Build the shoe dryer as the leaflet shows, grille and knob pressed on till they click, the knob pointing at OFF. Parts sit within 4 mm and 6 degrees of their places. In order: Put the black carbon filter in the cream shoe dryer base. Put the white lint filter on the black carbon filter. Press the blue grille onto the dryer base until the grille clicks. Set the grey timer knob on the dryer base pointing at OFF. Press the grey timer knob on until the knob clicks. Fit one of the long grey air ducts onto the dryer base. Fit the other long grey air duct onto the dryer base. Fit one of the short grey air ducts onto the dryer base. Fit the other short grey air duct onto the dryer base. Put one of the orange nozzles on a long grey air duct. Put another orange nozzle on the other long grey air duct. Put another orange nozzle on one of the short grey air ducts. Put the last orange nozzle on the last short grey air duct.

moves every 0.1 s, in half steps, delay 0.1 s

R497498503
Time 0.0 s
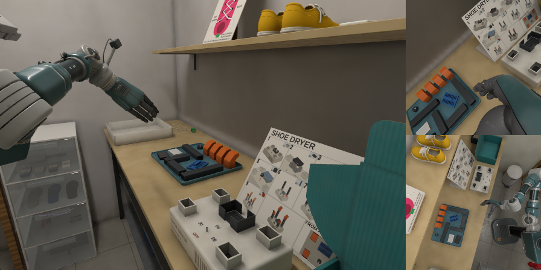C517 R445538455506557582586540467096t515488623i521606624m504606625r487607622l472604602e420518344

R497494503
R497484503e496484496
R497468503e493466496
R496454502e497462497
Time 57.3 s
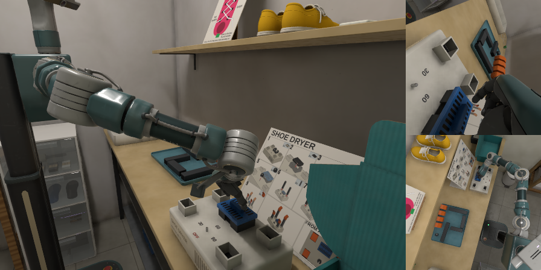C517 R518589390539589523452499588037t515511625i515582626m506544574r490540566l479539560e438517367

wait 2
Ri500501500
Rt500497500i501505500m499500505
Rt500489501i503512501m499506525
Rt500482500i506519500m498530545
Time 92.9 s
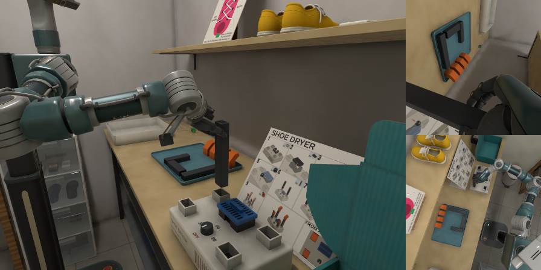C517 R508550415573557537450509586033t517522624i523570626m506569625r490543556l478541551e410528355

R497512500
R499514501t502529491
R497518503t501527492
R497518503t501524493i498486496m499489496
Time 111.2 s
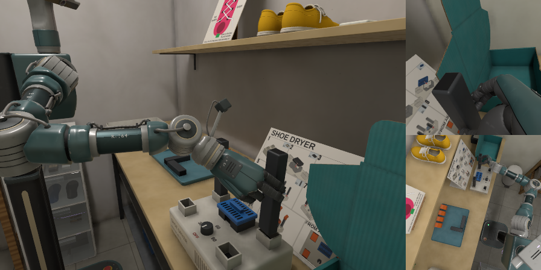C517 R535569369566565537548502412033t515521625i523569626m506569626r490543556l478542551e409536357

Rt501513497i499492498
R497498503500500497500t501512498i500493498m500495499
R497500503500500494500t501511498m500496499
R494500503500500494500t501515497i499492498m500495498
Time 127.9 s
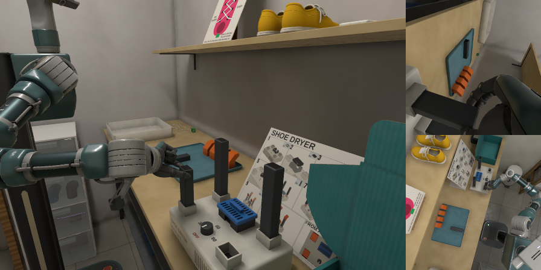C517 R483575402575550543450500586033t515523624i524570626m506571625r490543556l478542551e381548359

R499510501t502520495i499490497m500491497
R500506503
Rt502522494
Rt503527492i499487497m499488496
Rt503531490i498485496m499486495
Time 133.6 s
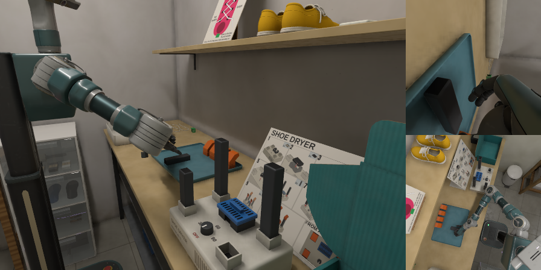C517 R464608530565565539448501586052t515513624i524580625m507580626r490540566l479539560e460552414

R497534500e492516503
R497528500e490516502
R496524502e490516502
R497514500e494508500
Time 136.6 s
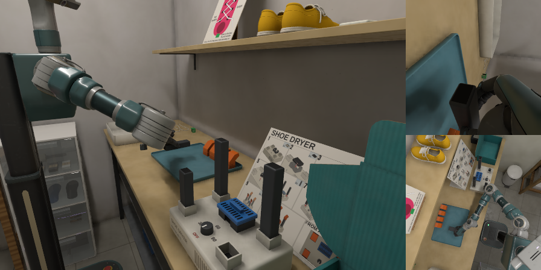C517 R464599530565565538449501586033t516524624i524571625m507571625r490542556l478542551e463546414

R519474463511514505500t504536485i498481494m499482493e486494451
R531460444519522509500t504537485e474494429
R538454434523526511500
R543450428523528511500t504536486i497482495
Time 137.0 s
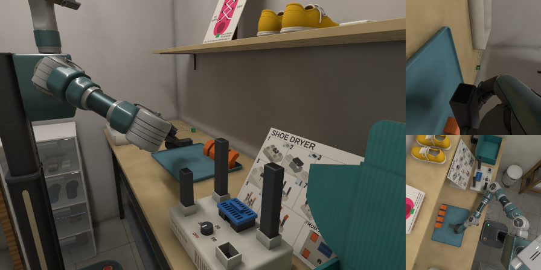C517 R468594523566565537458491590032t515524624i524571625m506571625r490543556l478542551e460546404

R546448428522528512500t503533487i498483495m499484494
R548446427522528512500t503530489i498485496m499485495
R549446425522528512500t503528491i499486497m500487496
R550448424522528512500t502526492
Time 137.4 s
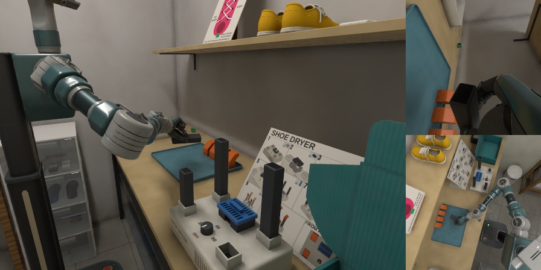C517 R478583507567566534479472594032t515524624i524571625m506571625r490543556l478542551e451542387

R549446422522528512500t502525492i499487497m500488496
R549448422522528512500t502524493
R549448422523528511500t502522493i498488497m499489496
R548448424522528512500t502524493i498487497m499488496
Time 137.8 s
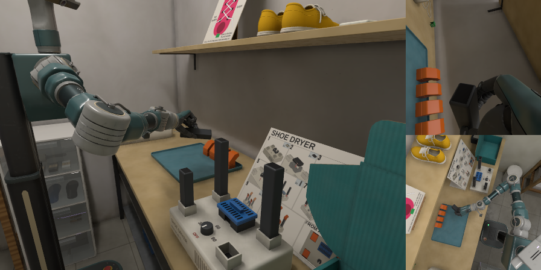C517 R490572490567567531502456590032t516524624i524571625m507571625r490543556l478542551e442533374

R546448422523528514500t502526492m499487496
R545450424523528514500t503530490i498484496m499485495
R542454424523528514500t503532488m499484494
R539456424524528515500
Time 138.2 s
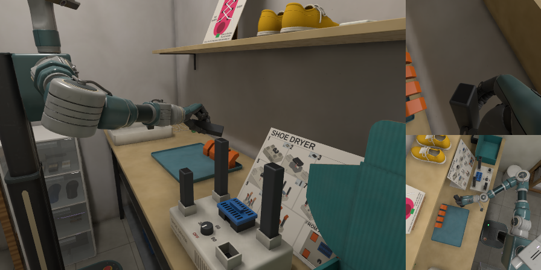C517 R501561473567569529525444579032t516524624i523571625m506571625r490543556l478542551e435520365

R538458425526526513500m500485494
R535460426526526513500e467440485
R532464426524526515500
R526466426524526515500t503530489
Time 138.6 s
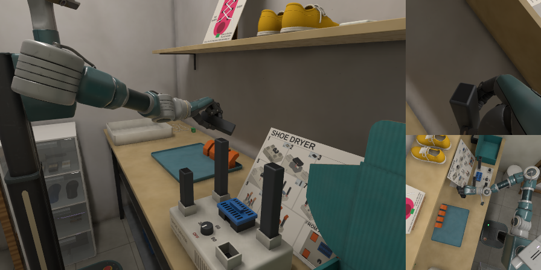C517 R509553456565571528545435561032t516524624i523572625m506571625r490543556l478542551e428505361

R524472426523526514500
R522474427524526512500t502529490m500486495
R518478429526526513500
R515482429524526515500
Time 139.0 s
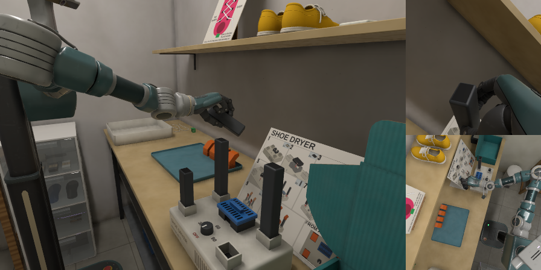C517 R515547440562572529562431538032t516524624i523571625m506571625r490543556l478542551e421496359

R512484429523528514500
R508488430524528512500t502528491i499486496
R505492431524526512500
R504496429523526514500t502527491m499487495
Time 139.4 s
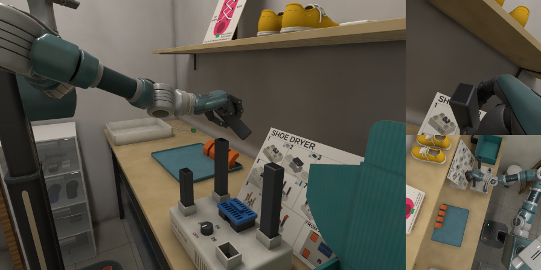C517 R519544424561573531574434512032t516524624i523571625m507571625r490543556l478542551e414491357

R501500429523526514500e477480501
R500506431524528512500t502528491
R497510431523528514500t502530490i499485497m500486495
R494512431522528512500t502531489i499484496m500485494
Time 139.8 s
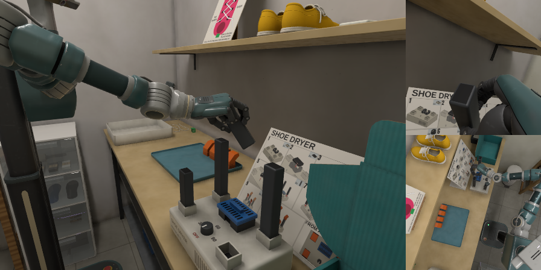C517 R520545409560574532580442485032t516524624i523571625m506571625r490543556l478542551e409487357

R493516432522528512500
R491522431523528511500t502530490i498485496m499486495
R490526430523528511500t503529490i498486496e481520491
R487530430522528512500t503527491e480522489
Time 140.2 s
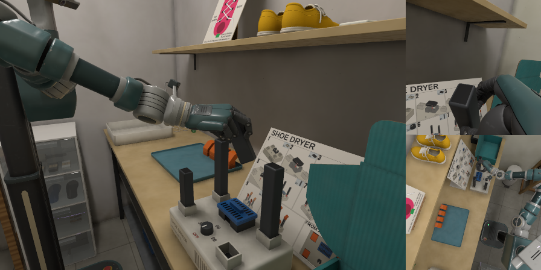C517 R519548393559574532579454459032t515524624i524571625m507571625r490543556l478542551e405485357

R486534431522528512500m499487495e486520492
R484540432522528512500e490518493
R483544434520530514500t503529490m499486495e496514496
R480550434520530514500e494518494
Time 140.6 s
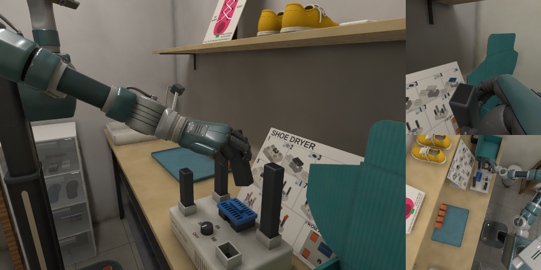C517 R516556378560574532571470437032t515524624i524571625m506571625r490543556l478542551e401490355

R480556434520528514500e497520494
R480558434522528515500e506516497
R480562440522526515500e508518497
R482560455516520512500
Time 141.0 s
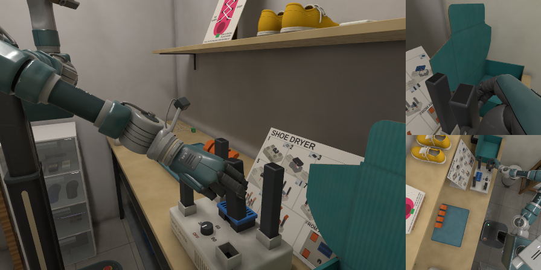C517 R512568363558575531558489419032t515524624i524571625m506571625r490543556l478542551e400493354

R488550472509514508500
R494528486504508504500
R497508497
hold
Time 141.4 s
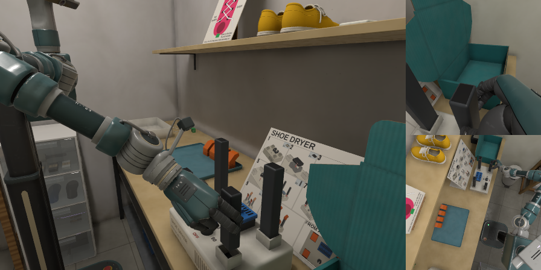C517 R510579356557576532549500413032t515524624i524571625m506571625r490543556l478542551e402496353

hold
hold
hold
R497508503
R496518504499500499500
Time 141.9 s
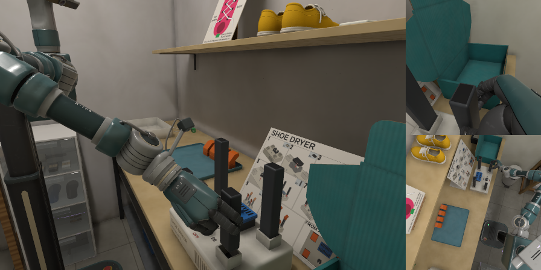C517 R510579356557576532549500413032t515524624i524571625m506571625r490543556l478542551e402496353

R496520504e501528496
R497516503e498526496
R499516501e500522497
R499518501e507522498
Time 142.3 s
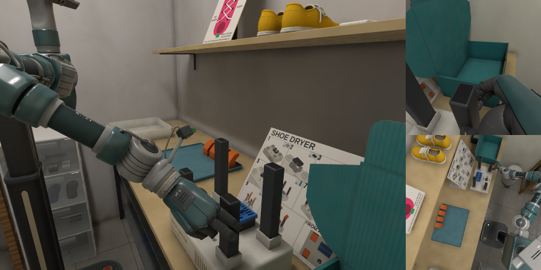C517 R509583356558576531549499413032t515524624i524571625m506571625r490543556l478542551e401501353

R497518503e504520498
R497518503e504522498
R499516501e501520499
R499512501e506516500
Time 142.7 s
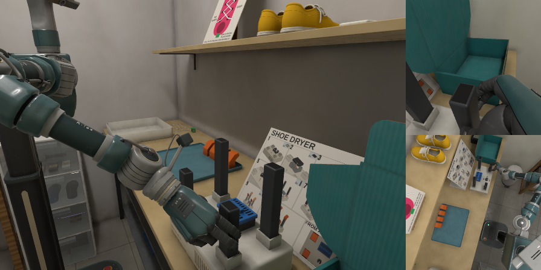C517 R509587356557576531549499413032t516524624i524571625m506571625r490543556l478542551e401505352

R499510501e506514500
R499506501e499514499
Rt503530490i498485496
Rt503530489
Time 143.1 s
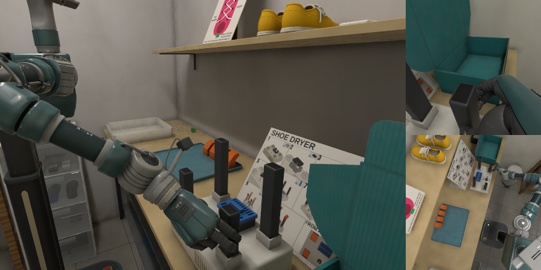C517 R509589356558575531549499413032t516524624i524571625m506571625r490543556l478542551e401508352

Rt502531489i498484496m500485494
hold
Rt501524493i499488497m500489496
Rt500508498i499496499m499496499
Rt500499500i500501500m499500500
Rt500499500i500501500m499501500
Rt500499500i500502500m500502500
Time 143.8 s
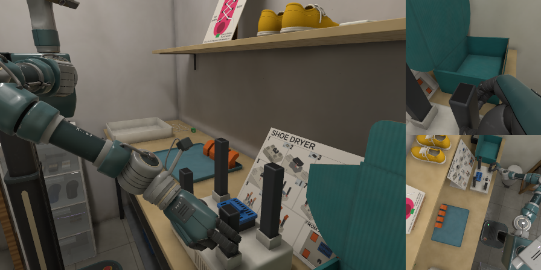C517 R509589356558575531549499413034t516523624i523572625m506572625r490543556l478542551e401508352

Rt500498500i500502500m500503500
Rt500493500i500506500m500506500r500499501l500499501
Rt499491500i500507500m500507500r500499502l501497503
Rt499493500i500504500m500504500r500498506l500499504
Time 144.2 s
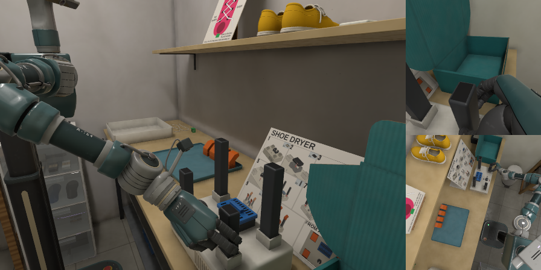C517 R509590356557576531549499413041t516520624i524575625m506575625r490543556l478542551e401508352

Rt499497500i500502500m500502500r500499504l500499503
R496496502r500497504l500499506
R483478495r500499505l501499504
R469456487l501500504
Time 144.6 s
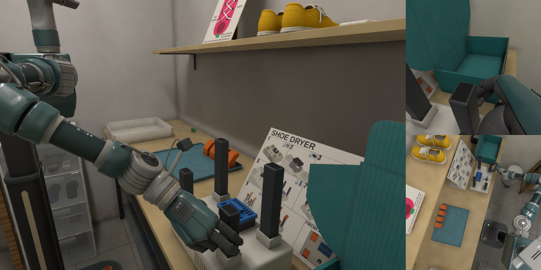C517 R509589356557576531549499413052t515513624i524580625m506580625r490541561l478539555e401508352

R459430485r500501503
R459410494501498499500
R466400512
R477398527503498500500
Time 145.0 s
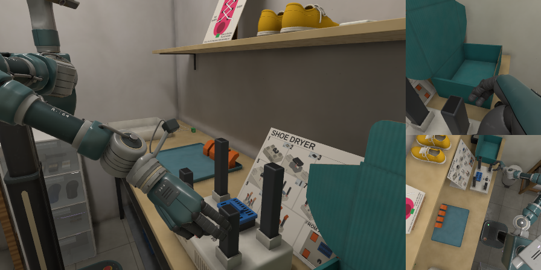C517 R501576353558575532549499413052t515513624i524580625m506580625r490540566l479539559e390499352

R486402544e479424522
R490408557501498499500e484432523
R496418574500498497500e492448520
R501428583
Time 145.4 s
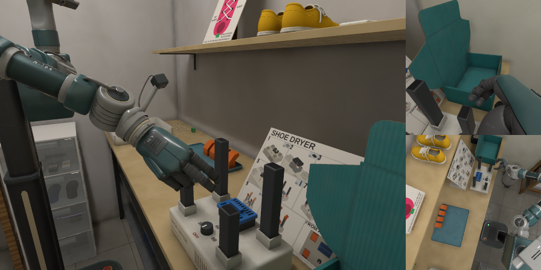C517 R497555361558575533550500413052t515513624i524580625m506580625r490540566l479539559e383483356

R508444593
R515458600
R521474606
R524486608
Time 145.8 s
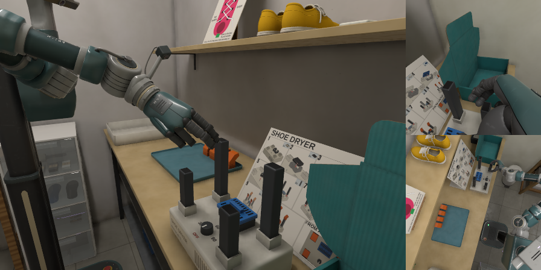C517 R499542380558575533550499413052t515513624i524580625m506580625r490540566l479539559e386477358

R525496610
R527504608503498500500
R527512605
R527520605501498501500
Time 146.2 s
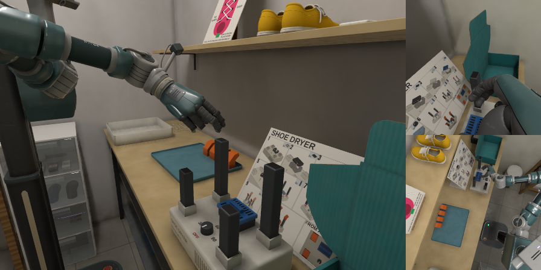C517 R504541403558574534550500414052t515513624i524580625m506580625r490540566l479539559e403485356

R527526605503498503500
R525530604
R522534601503498500500
R521538600503498500500
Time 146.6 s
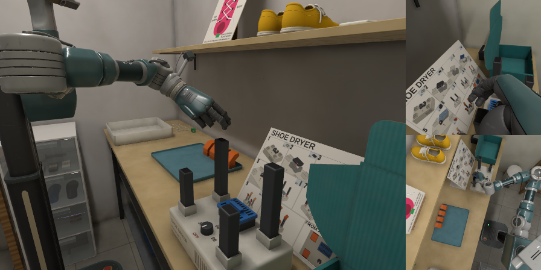C517 R510546425556575535551502414052t515513624i524580625m506580625r490540566l479539559e427505360

R518542600503498500500
R518544600503498500500
R515548597503496500500
R514550596503496500500e546566571
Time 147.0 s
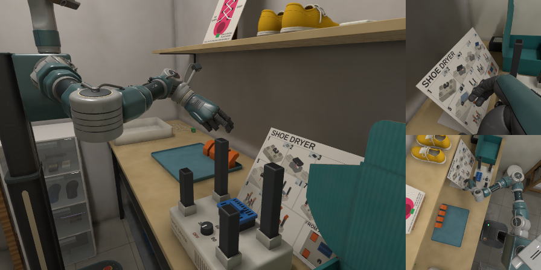C517 R515555447555574538553504415052t515513624i524580625m506580625r490540566l479539559e445529375

R512550594501496499500e540556574
R511552593501496499500
R511556593501496499500
R512558592501496499500
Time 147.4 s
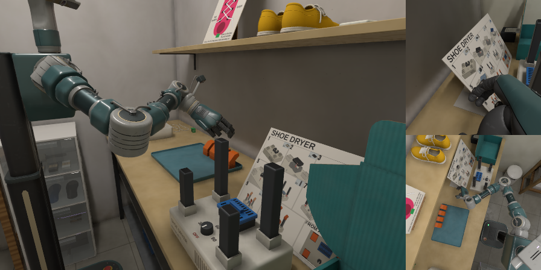C517 R518566467554574540555505417052t515513624i524580625m506580625r490540566l479539559e454543392

R512558592503496500500
R512558589503496500500e515534575
R515558586503494500500
R518558586506494500500
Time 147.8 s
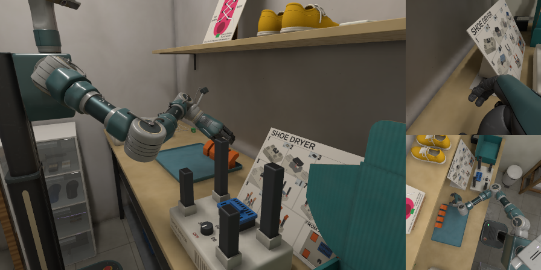C517 R521579487553573543558506419052t515513624i524580625m506580625r490540566l479539559e458553409

R522560584506496503500
R523560580507496504500
R522550567507496504500
R517538549506498503500e501506545
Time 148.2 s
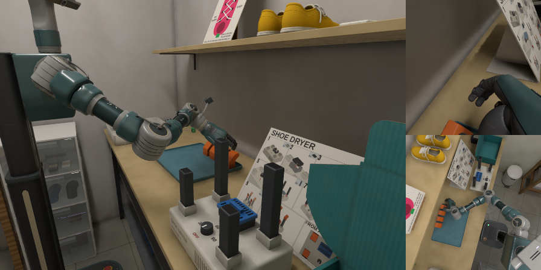C517 R526592506550572548561510421052t515513624i524580625m506580625r490540566l479539559e459559425

R509518525
hold
hold
hold
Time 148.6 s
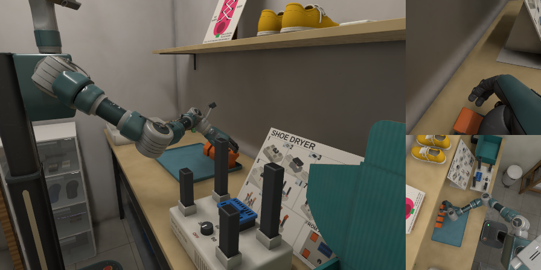C517 R529597513549572550561513422052t515513624i524580625m506580625r490540566l479539559e459560432

hold
hold
hold
R496498499
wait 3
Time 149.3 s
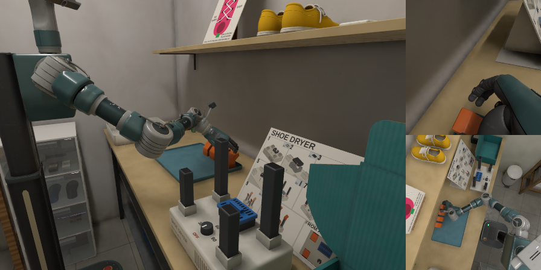C517 R529597512549572550561513422052t515513624i524580625m506580625r490540566l479539559e459560431

R499520504501498499500
R502540504
R500548503
R499544501
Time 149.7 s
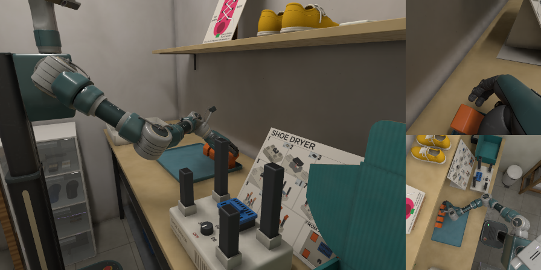C517 R529602513549571551562513423052t515513624i524580625m506580625r490540566l479539559e458561432

R497538500
R497530500
R496516502
hold
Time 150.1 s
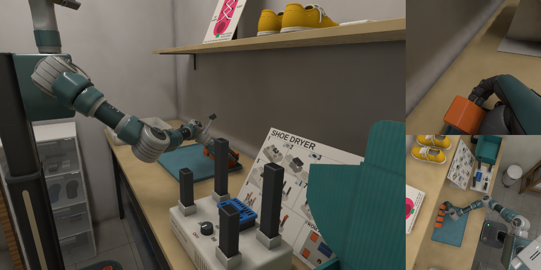C517 R529610513549571551562513423052t515513624i524580625m506580625r490540566l479539559e455564433

R497498500
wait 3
Rt500505500i500495500m500495500
hold
Rt500505500i500495500
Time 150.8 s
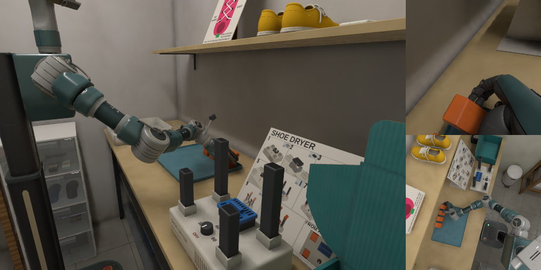C517 R529610513549571551562513422048t515515624i524578625m506578625r490540566l479539559e455565434

Rt499500500i500496500m500496500
Rt501515498i499493499m500494499r500500499l500500499
Rt502531492i499486497m500487496r500500497l500500497
Rt504543485i498481495m500482493
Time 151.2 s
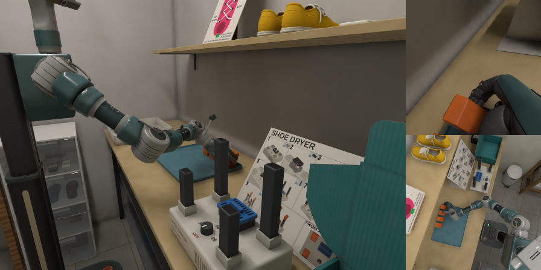C517 R529610513549571551562513422042t515517624i524574625m506574625r490540565l479539559e455565434

Rt504540485r500500497
R497488500t504540485i498478494m499479492r500500497l501501498
R497468500t504536488i498480495m499481494l501501498e511486494
R499446501t503530491i498483496m499484495r500500497l501501498e515478493
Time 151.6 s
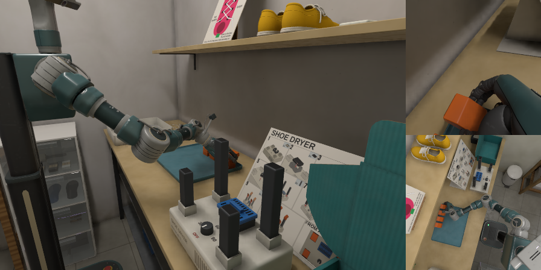C517 R529609513549571551562513422040t515520624i524574625m506575625r490540561l479540556e455565433

R499432501t502523495i499487498m500488497l500500498e515476493
R499430501t502517497i499491499m500491498r500501497l500500498e514478494
R497440500t501512498i499493499m500493499l500500498e513480495
R496460502t501510499i499494499m499494499r500501498l500501498
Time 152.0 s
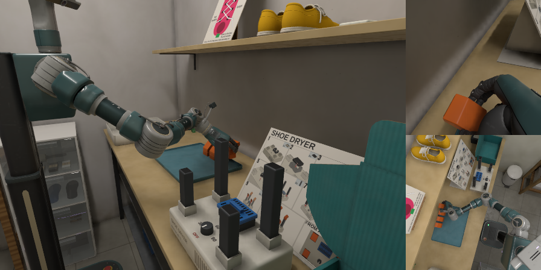C517 R529595513549571551562513422041t515519624i524574626m507575625r490541558l479540553e459560431

R497480503t501508499i500495499m500495499
Rt501511498i500494499m500494498r499501499
Rt502518497i499492499m500492498
R497498500t502522495i499490498m499490497r499502499
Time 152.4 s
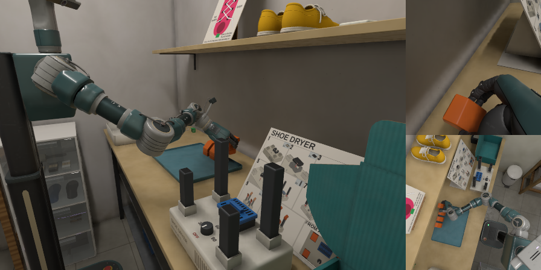C517 R529592513549571551562513422042t515518625i524574626m506574625r490542557l478541552e460558431

R498492484t503528493i498487497m499487496
R499480460t502526493
R503468433500502500500t502525494i499487497m500488496
R504458415t502523494i499488497
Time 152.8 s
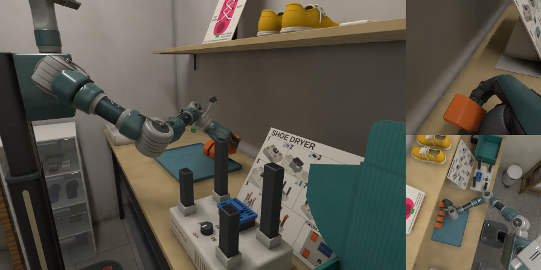C517 R530589507549571551562513422040t516519624i523574625m506574625r490543556l478541551e460558428

R502452405501502499500e498470412
R502450402500502500500t502521495i499489498m500489497e494464411
R503450404e489462415
R502450405499502501500t502523495e484460418
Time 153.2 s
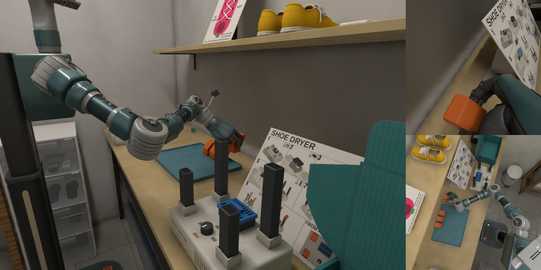C517 R531579486549571550560513421041t516519624i523574625m506574625r490543556l478541551e459552409

R502450405t501523495i499488498e480458420
R503450404e475452421
R505450402500502500500e471450423
R505452402499502501500t501521496i499489498m499490497e468448429
